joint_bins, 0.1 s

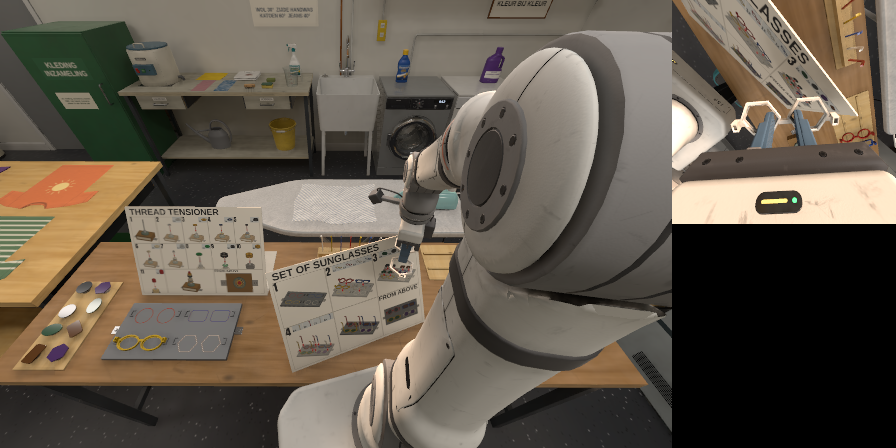R joints 23 -5 133 -1 52 100, 352 -126 1150, 0 -1 -100, 84 -54 0, 27. Torso joints 601. Base. Head -14 44. Camera 3 131 1636, 69 -17 -70, -24 -97 0

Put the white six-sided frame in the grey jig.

112 125 130 128 129 131 3 128 128 128 128 128 128
